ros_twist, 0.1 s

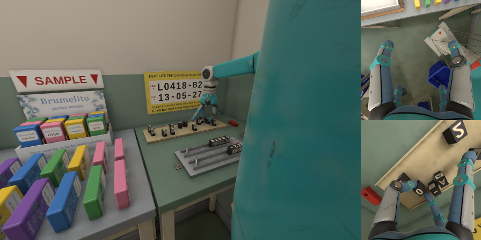R 330 -705 37, 0 1 -100, 86 -50 0, 26, tips 0 -20 123, 92 0 112, 0 19 123, -94 0 110. L 378 179 345, 0 0 -100, 0 -100 0, 126, tips 0 73 123, 73 0 123, 0 -73 123, -73 0 123. Base. Head -60 22. Camera 123 -80 285, 47 -80 -37, -86 -50 0

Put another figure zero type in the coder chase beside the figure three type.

right_twist: {linear: {x: 0.000, y: 0.000, z: 0.000}, angular: {x: 0.00, y: 0.00, z: 0.00}}
right_gripper: {position: 0.015}
right_thumb: {thumb_x: 0.000, thumb_y: 0.061, thumb_z: -0.025}
right_index: {index_x: -0.010, index_y: 0.000, index_z: 0.010}
right_middle: {middle_x: 0.000, middle_y: -0.087, middle_z: -0.041}
right_ring: {ring_x: 0.016, ring_y: 0.000, ring_z: 0.010}
left_twist: {linear: {x: 0.000, y: 0.000, z: 0.000}, angular: {x: 0.00, y: 0.00, z: 0.00}}
left_gripper: {position: 0.126}
left_thumb: {thumb_x: 0.000, thumb_y: 0.000, thumb_z: 0.000}
left_index: {index_x: 0.000, index_y: 0.000, index_z: 0.000}
left_middle: {middle_x: 0.000, middle_y: 0.000, middle_z: 0.000}
left_ring: {ring_x: 0.000, ring_y: 0.000, ring_z: 0.000}
cmd_vel: {linear: {x: 0.000, y: 0.000}, angular: {z: 0.00}}
head: {pan: 0.00, tilt: 0.00}
